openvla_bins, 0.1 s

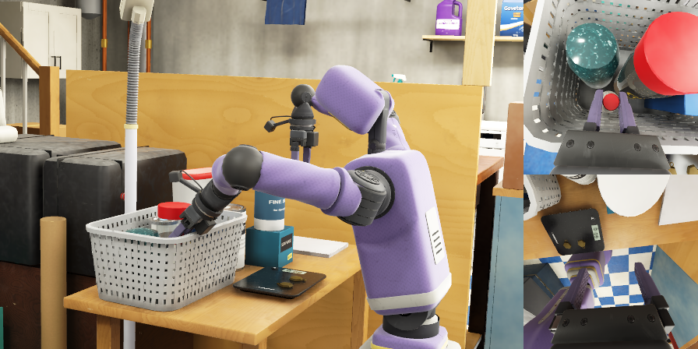R 101 -23 2013, -3 99 14, 42 -11 90, 68. L -188 136 1745, -64 64 43, 48 -11 87, 21. Camera 539, 3 -99 -14

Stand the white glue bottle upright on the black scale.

128 128 128 128 128 128 255 128 126 128 128 128 128 59
